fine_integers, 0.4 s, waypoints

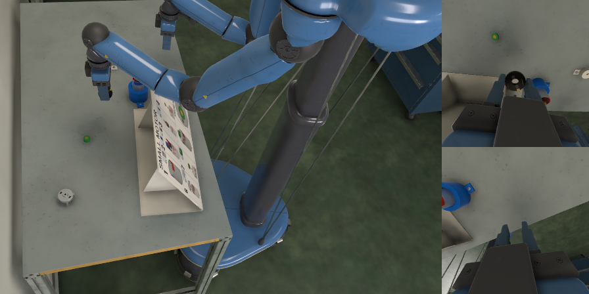R 353 -305 125, 1 0 -100, 0 -100 0, 28. L 529 -10 159, -5 -1 -100, 9 -100 0, 43. Base. Camera 328 896 1198, -13 -57 -81, -99 0 16
35263,-30463,12487,-31412,6,-89,2811,52877,-1034,15893,31325,1362,-783,4277,0,0,0

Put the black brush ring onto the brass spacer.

35265,-30470,12482,-31408,6,-94,2811,45884,-10797,17569,31246,-3190,-217,3294,9,-2,1
